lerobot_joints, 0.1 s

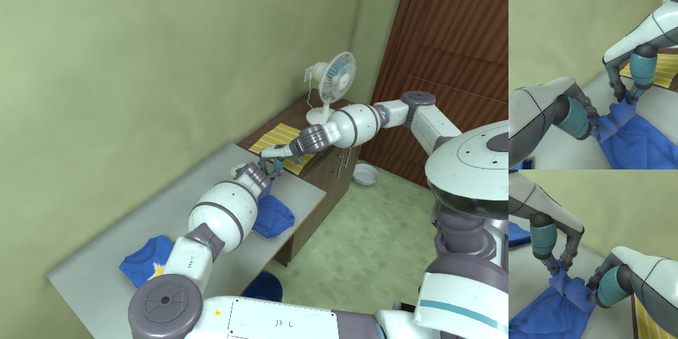R joints 102 65 -80 127 -135 63 -107, 681 -200 153, 12 17 -98, 99 0 13, 1, tips 21 43 154, 31 64 155, 6 66 156. L joints 123 32 -103 112 52 -50 73, 705 -101 153, 3 -19 -98, -88 46 -12, 0, tips 21 -43 154, 29 -63 155, 6 -62 155. Torso joints 435. Camera 267 518 970, 40 -61 -69, -84 -54 0
{"right_j1.pos": 102.2, "right_j2.pos": 65.4, "right_j3.pos": -80.2, "right_j4.pos": 127.5, "right_j5.pos": -134.9, "right_j6.pos": 63.3, "right_j7.pos": -106.9, "right_grip.pos": 1, "right_thumb_x.pos": 21.3, "right_thumb_y.pos": 43.1, "right_thumb_z.pos": 154.4, "right_index_x.pos": 30.9, "right_index_y.pos": 63.5, "right_index_z.pos": 155.3, "right_middle_x.pos": 5.6, "right_middle_y.pos": 65.7, "right_middle_z.pos": 155.6, "left_j1.pos": 122.9, "left_j2.pos": 31.7, "left_j3.pos": -103.0, "left_j4.pos": 112.4, "left_j5.pos": 52.3, "left_j6.pos": -49.7, "left_j7.pos": 72.9, "left_grip.pos": 0, "left_thumb_x.pos": 21.2, "left_thumb_y.pos": -42.9, "left_thumb_z.pos": 153.9, "left_index_x.pos": 29.4, "left_index_y.pos": -63.4, "left_index_z.pos": 155.1, "left_middle_x.pos": 5.7, "left_middle_y.pos": -62.4, "left_middle_z.pos": 155.0, "t1.pos": 435.5}

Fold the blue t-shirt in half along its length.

{"right_j1.pos": 103.6, "right_j2.pos": 64.3, "right_j3.pos": -80.2, "right_j4.pos": 124.2, "right_j5.pos": -132.1, "right_j6.pos": 62.6, "right_j7.pos": -109.4, "right_grip.pos": 0, "right_thumb_x.pos": 22.7, "right_thumb_y.pos": 62.9, "right_thumb_z.pos": 148.2, "right_index_x.pos": 29.3, "right_index_y.pos": 50.4, "right_index_z.pos": 150.1, "right_middle_x.pos": 5.8, "right_middle_y.pos": 59.0, "right_middle_z.pos": 152.2, "left_j1.pos": 123.3, "left_j2.pos": 30.4, "left_j3.pos": -102.7, "left_j4.pos": 108.9, "left_j5.pos": 55.1, "left_j6.pos": -49.1, "left_j7.pos": 70.3, "left_grip.pos": 0, "left_thumb_x.pos": 23.2, "left_thumb_y.pos": -61.0, "left_thumb_z.pos": 148.0, "left_index_x.pos": 29.4, "left_index_y.pos": -50.0, "left_index_z.pos": 149.7, "left_middle_x.pos": 6.3, "left_middle_y.pos": -55.6, "left_middle_z.pos": 152.0, "t1.pos": 435.6}
